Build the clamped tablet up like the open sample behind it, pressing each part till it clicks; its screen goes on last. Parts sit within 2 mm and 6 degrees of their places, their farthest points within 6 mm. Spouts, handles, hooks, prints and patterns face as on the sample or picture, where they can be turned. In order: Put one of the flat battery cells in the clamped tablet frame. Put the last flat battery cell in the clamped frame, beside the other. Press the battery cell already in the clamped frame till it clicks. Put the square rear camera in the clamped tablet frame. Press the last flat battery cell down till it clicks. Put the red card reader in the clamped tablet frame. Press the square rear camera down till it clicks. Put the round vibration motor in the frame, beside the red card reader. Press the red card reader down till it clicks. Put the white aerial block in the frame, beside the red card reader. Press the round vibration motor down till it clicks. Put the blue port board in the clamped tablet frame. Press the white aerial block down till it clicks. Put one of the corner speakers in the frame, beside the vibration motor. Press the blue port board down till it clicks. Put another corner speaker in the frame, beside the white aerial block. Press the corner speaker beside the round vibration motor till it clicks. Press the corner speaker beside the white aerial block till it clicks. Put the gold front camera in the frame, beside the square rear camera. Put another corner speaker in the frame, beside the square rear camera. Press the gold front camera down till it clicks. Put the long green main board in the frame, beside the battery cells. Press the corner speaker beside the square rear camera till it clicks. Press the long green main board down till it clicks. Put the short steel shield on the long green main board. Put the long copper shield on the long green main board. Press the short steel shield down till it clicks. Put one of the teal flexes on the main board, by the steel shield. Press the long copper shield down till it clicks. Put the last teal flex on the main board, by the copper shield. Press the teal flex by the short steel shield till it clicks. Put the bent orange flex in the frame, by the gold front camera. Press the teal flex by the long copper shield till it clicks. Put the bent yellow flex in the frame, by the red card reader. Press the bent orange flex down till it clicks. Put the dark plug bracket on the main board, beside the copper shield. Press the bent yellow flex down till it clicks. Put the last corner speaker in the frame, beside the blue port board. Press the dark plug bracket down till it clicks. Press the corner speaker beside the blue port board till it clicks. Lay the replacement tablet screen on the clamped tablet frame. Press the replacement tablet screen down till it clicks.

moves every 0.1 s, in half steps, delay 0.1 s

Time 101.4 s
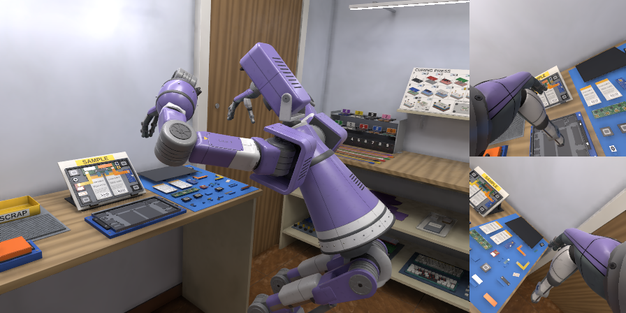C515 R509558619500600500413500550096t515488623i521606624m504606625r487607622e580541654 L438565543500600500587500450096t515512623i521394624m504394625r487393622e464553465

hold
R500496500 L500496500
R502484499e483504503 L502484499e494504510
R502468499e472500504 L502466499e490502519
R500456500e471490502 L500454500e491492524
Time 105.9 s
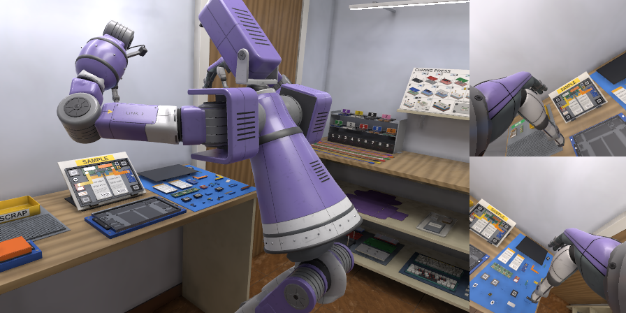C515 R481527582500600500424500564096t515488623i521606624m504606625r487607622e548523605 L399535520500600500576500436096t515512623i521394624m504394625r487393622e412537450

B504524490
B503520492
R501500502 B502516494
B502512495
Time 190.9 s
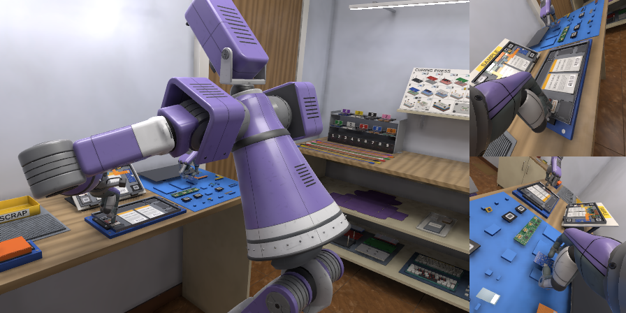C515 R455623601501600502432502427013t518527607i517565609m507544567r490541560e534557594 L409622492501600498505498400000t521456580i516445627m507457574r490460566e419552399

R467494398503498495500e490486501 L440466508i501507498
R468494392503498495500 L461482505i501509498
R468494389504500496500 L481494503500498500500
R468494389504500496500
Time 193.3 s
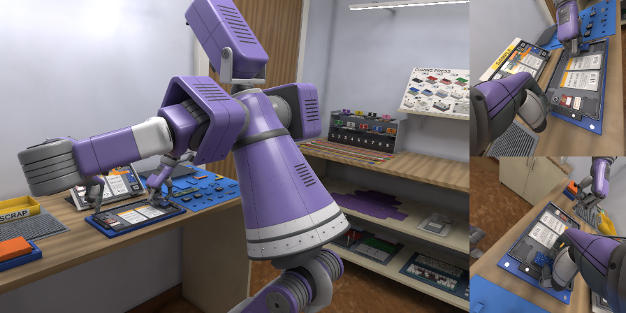C515 R440625536510599510434514427013t518527607i517565609m507544567r490541560e511557587 L398616494501600498506498400000t521456580i517452625m507457574r490460566e417552401

R499508499
R500506500497500497500t500501500i501496498
Rt500501500i500499499
Rt500499500i500501500
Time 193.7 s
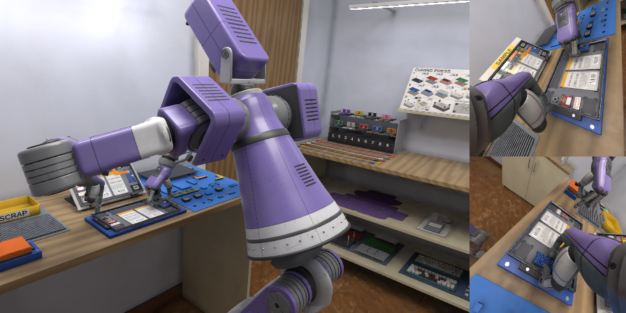C515 R440627536514599508435515426013t518527607i518565609m507544567r490541560e510558587 L398616494501600498506498400000t521456580i517452625m507457574r490460566e417552401

Rt500498499i500502500
Ri500503500
Rt499497500i499505500m500500502r500500502
Rt499499500m500500504r500499504
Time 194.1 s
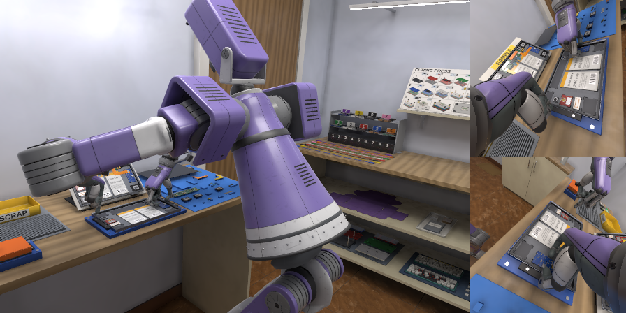C515 R440627536514599508435515426016t518525606i518568608m507544567r490541560e510558587 L398616494501600498506498400000t521456580i517452625m507457574r490460566e417552401

Ri499502499m500500505r500499505
Ri500500499m500500505
Rr500500502
Rr500500501
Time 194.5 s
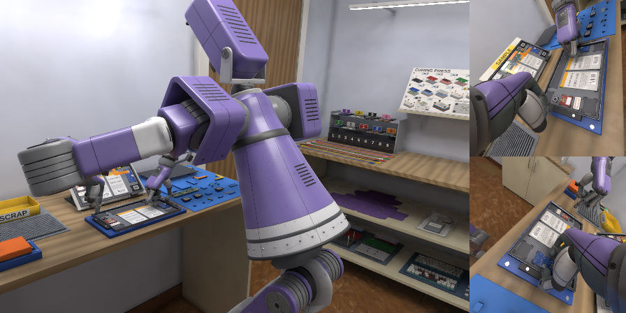C515 R440627536514599508435515426018t517524606i517570608m507544573r490540565e510558587 L398616494501600498506498400000t521456580i517452625m507457574r490460566e417552401

Rr500500501
Rm500500501
R500498500 L501500501
R501482501 L512500511
R509464508499500501500t500497500i500503500 L526502525e492512515
R534460532495500507500t499495500i499505500 L543502545
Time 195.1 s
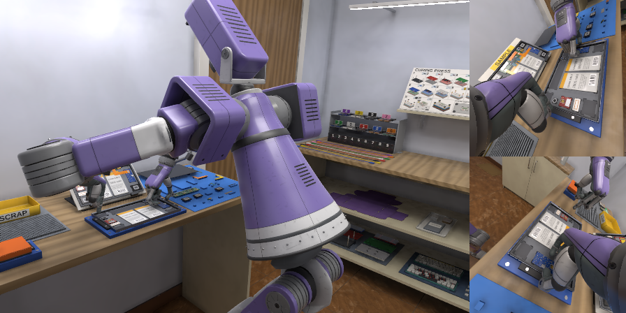C515 R440626537514599508435515426018t517524606i517570607m506544574r490540566e510557587 L399616495501600498506498400000t521456580i517452625m507457574r490460566e417553401

R559472557492500512500e596484538 L555502558
R577490574492502515500i500502500e621490536 L569504568
R575504569491502514500t500499500e618498523 L571504570501500501500
R562508557494502511500 L573506572
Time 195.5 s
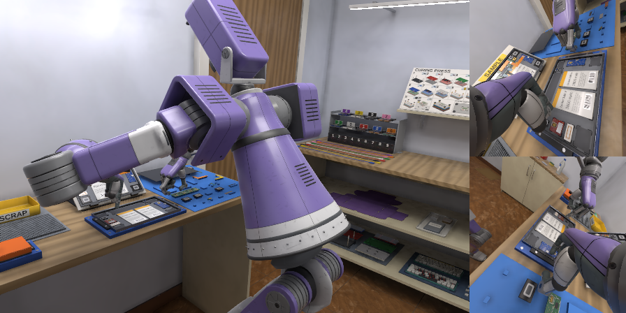C515 R452620548505600503433506426025t516519606i516575608m506544574r490540566e527554593 L412617507501600498505498400000t521456580i517452625m507457574r490460566e415560408

R542504541495500507500 L571504573
R522504521 L571504573
R508502509499500501500 L571504573
L567502569503500500500
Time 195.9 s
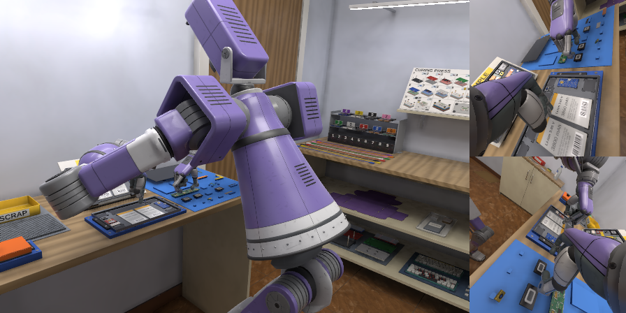C515 R460621555501600500433500426025t516519606i517575608m506544574r490540566e542554595 L426617522500600499505499400000t521456580i517452625m507457574r490460566e414574423

L563504564
L547502549
L534502534
L516500515
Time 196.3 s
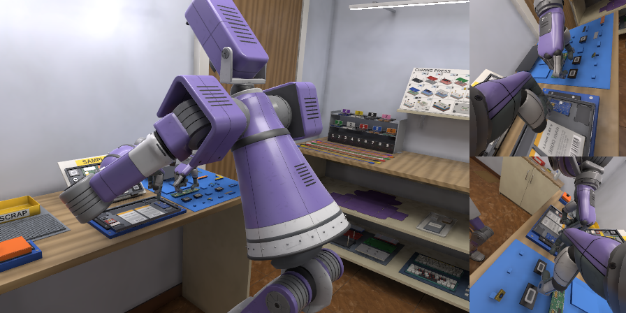C515 R460621555500600500433500426025t516519606i517575608m506544574r490540566e542554595 L438618534500600500505500400000t521456580i517452625m507457574r490460566e416583439

hold
L500500500
hold
R500502500 L500502500
R499510499 L500508500
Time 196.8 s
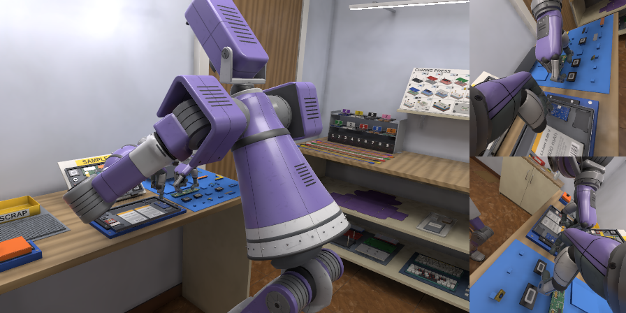C515 R460621555500600500433500426025t516519606i517575608m506544574r490540566e542554595 L439618536500600500505500400000t521456580i517452625m507457574r490460566e417584441

R499520499 L500514500
R499530499 L500520500
R500534500 L500520500
R501530499 L500518500
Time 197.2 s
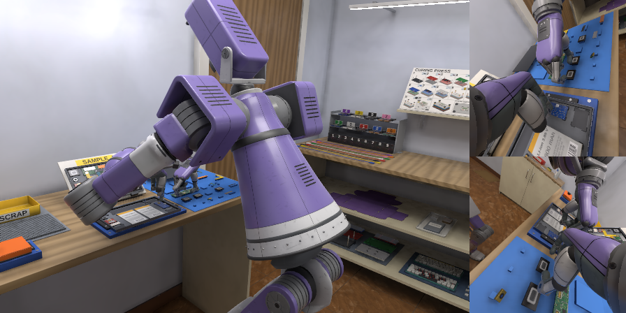C515 R459625555500600500433500426025t516519606i517575608m506544574r490540566e541556594 L439621535500600500505500400000t521456580i517452625m507457574r490460566e417585441

R500520500 L500512500
R500510500 L500508500
R500504500
hold
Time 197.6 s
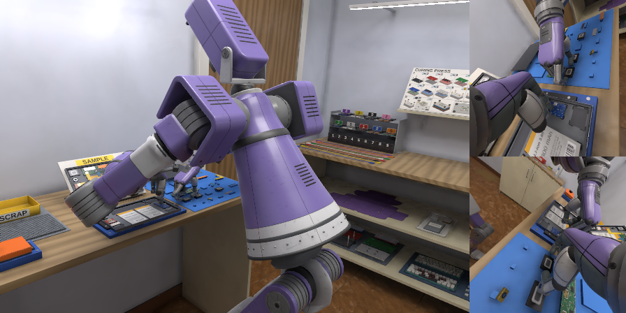C515 R459629555500600500433500426025t516519606i517575608m506544574r490540566e541558594 L439623536500600500505500400000t521456580i517452625m507457574r490460566e418586440

Rt500502500i500497500 L500500500500502500500
Rt500505500i500495500
Rt501504500 Li500501500
Ri501495500
Ri501495500
